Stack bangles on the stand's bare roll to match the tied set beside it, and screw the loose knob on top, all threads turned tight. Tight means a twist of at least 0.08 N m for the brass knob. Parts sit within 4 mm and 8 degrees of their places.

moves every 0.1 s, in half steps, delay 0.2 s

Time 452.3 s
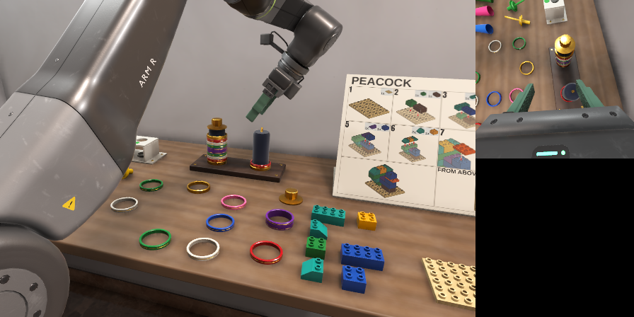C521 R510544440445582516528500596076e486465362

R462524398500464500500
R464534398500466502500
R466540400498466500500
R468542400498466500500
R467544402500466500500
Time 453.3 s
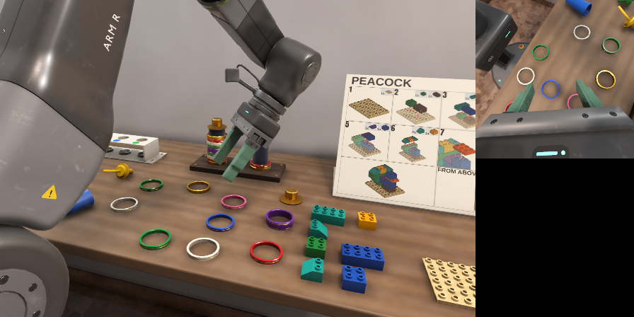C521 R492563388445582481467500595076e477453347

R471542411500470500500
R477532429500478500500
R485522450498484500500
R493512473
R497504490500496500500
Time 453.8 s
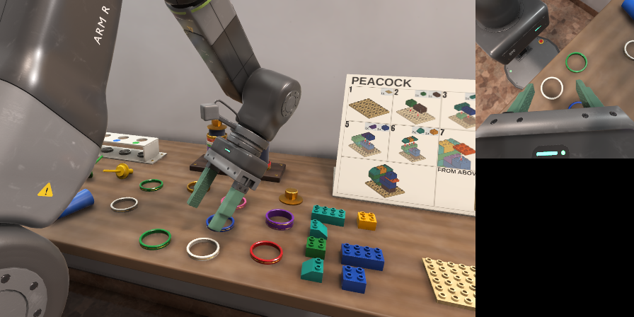C521 R486573367452582468445500584076e475451345

hold
R498498500
hold
hold
hold
R500500500
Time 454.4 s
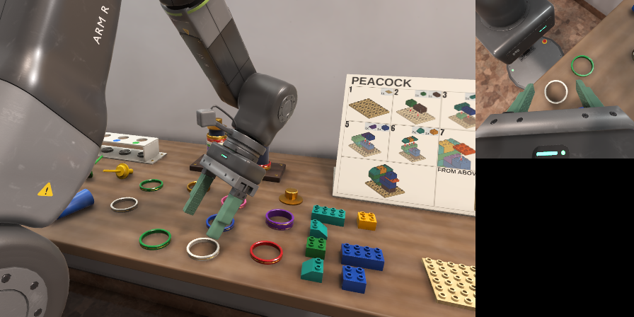C521 R486573366452582468445500583076e475451346

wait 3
R498512498
R496528498
R498542498
R498548498
R498540498
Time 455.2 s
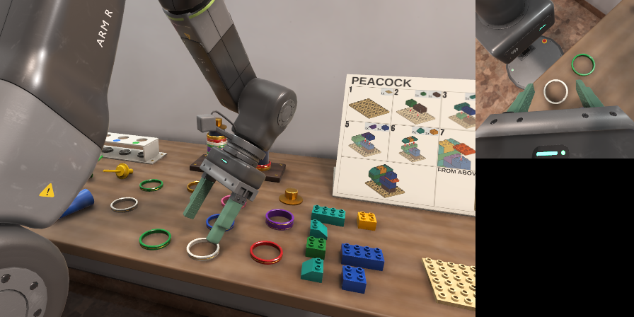C521 R485577366452582468445500583076e477453349

R498528498
hold
R500504498
hold
R498498498500500498474
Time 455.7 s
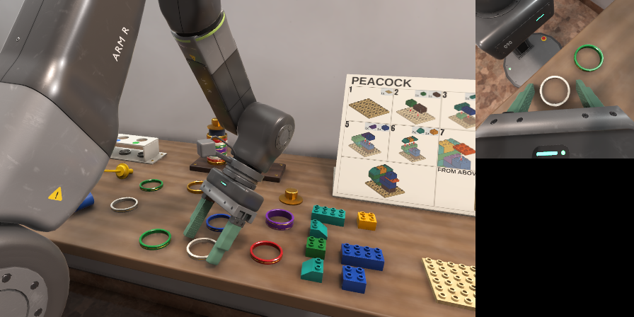C521 R485585366452582468445500583076e479457354

hold
hold
hold
hold
hold
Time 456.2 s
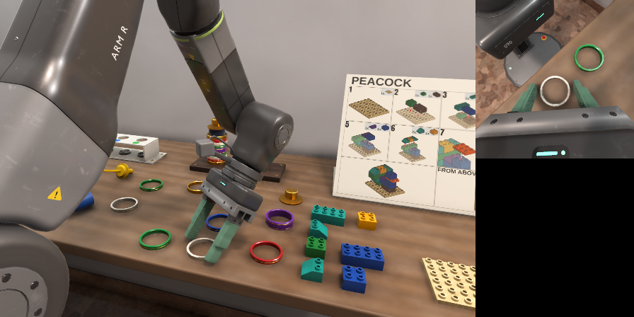C521 R485585366452582468445500583055e479457354

R500500500500500500495
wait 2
R498500498
hold
R500490500500502500500
R500470502
R503446512500508500500
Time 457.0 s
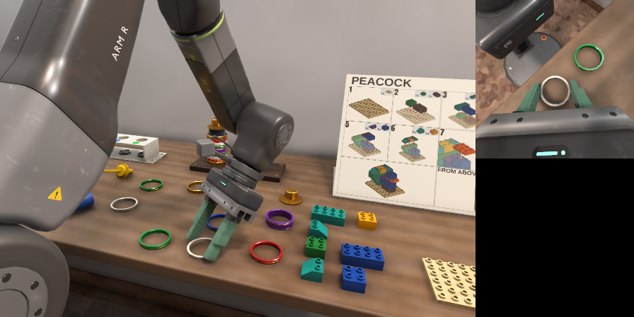C521 R486585366452582468445500584055e479456353

R507426529500516500500
R514414546500522500500
R517410552500524500500
R518412558500526502500
R522420566500530502500
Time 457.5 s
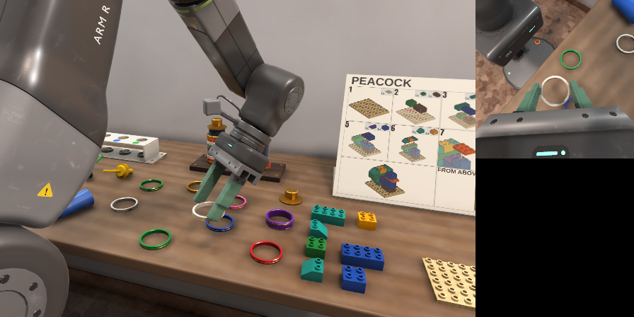C521 R488565375449582476458501591055e474450343

R525432577500532500500
R528444587500532500500
R531458593500532500500
R533470598502530500500
R532478600502530500500
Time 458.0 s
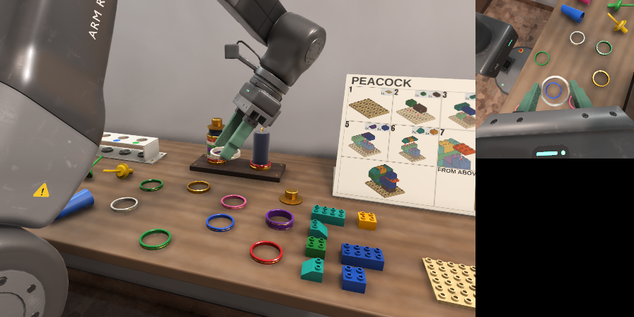C521 R495548397444582491486501599055e476450344

R534486602502530500500
R536494602502530500500
R536498602500530500500
R534502602500530500500
R534504602502530500500
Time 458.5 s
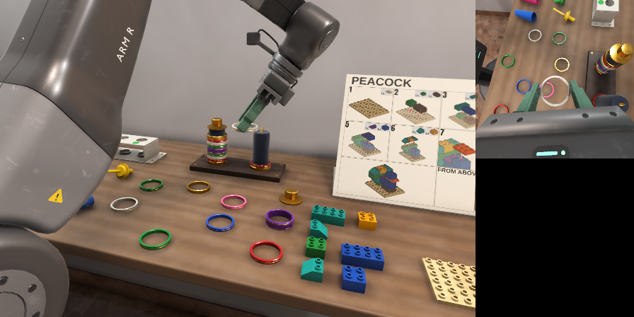C521 R506545427443582508516501599055e483459355

R534510600502530500500
R535516598502532498500
R528522583502528498500
R519526554502522500500
R509522527500514500500
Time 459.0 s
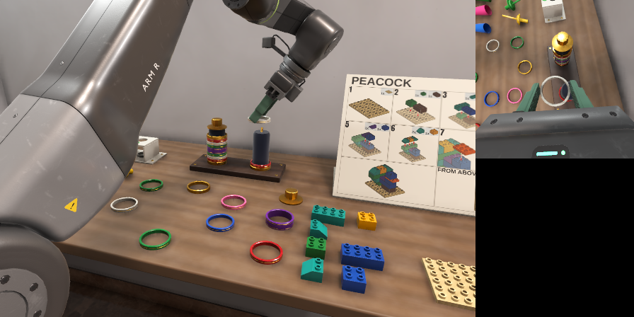C521 R514548450447582522539501592055e489472368

R503512508
R500502500
hold
hold
hold
hold
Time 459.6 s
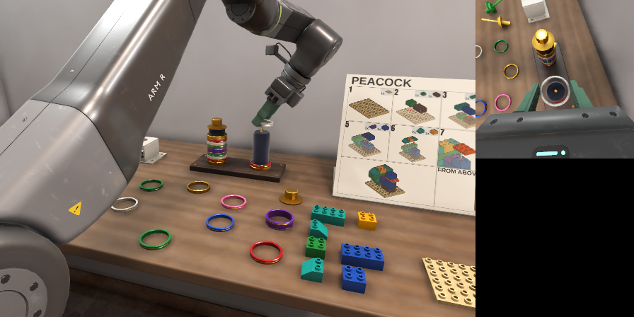C521 R516551454448582525544501590055e490475369

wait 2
R498514498
R496530498
R498542500502502500500
R498546498
R498554498
R498560498
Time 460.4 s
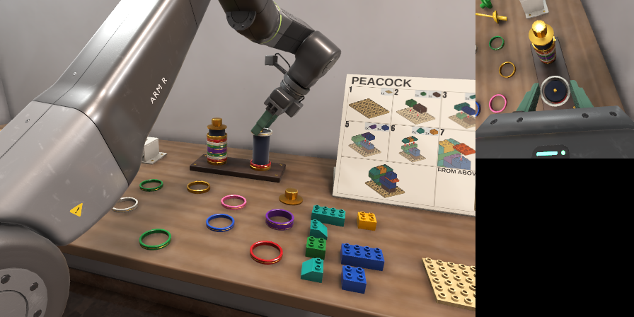C521 R516561454448582526545500589055e491477371

R498562500
R498556498
R498544498
R498528498
R498514498
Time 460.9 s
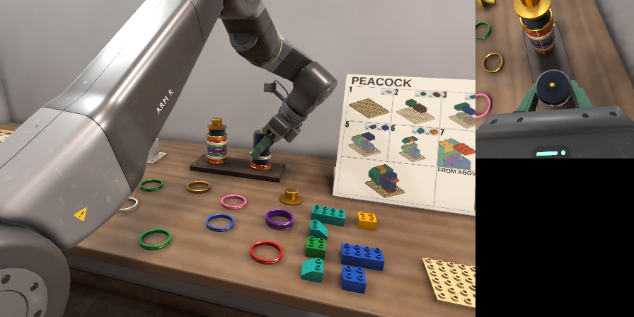C521 R515575454448582526545500589055e493483375

R498504500
hold
hold
R498500500500500500514
hold
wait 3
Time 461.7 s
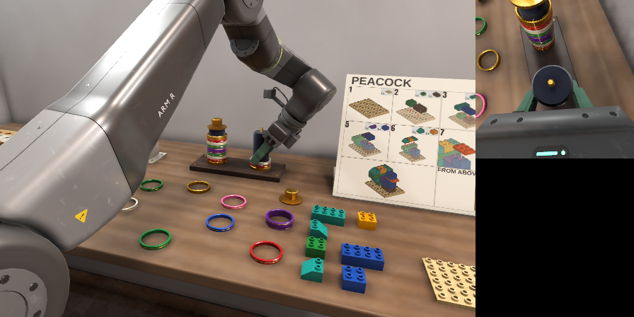C521 R515577454448582526545500589060e494484375

hold
hold
R500498498
hold
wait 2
R498478498500500498507
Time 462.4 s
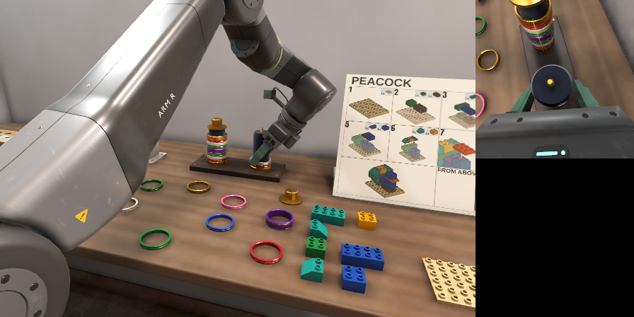C521 R516577454448582526545500589069e494484375

R498456498
R494428497
R490410497
R473404491
R452416481
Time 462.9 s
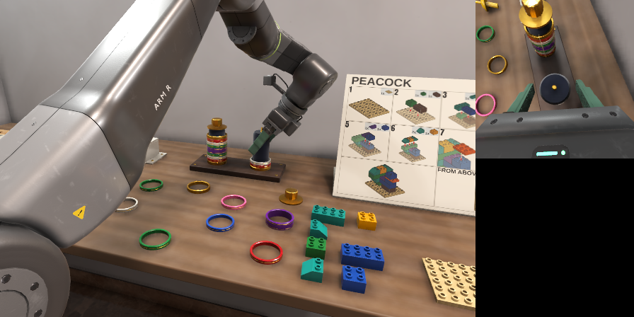C521 R515564454449582526545500589076e491477371

R426446473
R409476467
R401494466
R399498464
R399500464
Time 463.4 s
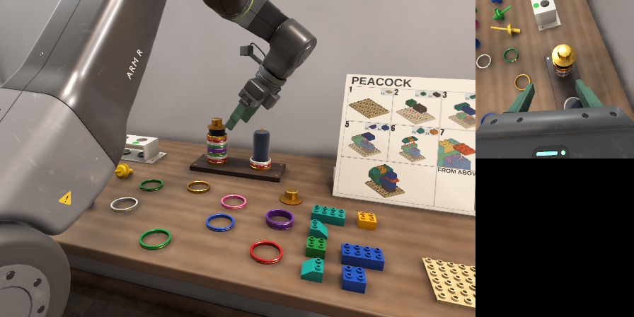C521 R495552447449582526545499589076e478462362

R401504464
R405518465
R407532467
R413546469
R417554470
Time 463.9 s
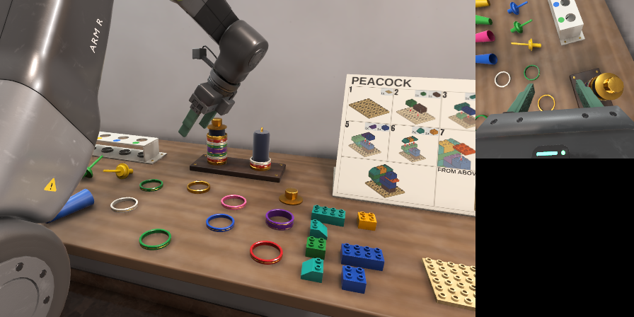C521 R469556438449582526545500589076e465453354

R423560470
R430560473
R446552479
R463536484
R483516490
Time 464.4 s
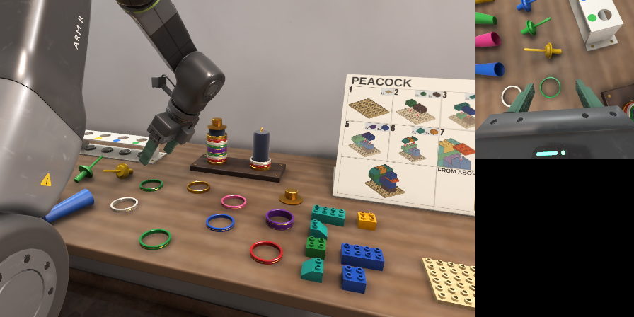C521 R449572431449582526545500589076e458454356

R494504495
hold
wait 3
R502498500
hold
hold
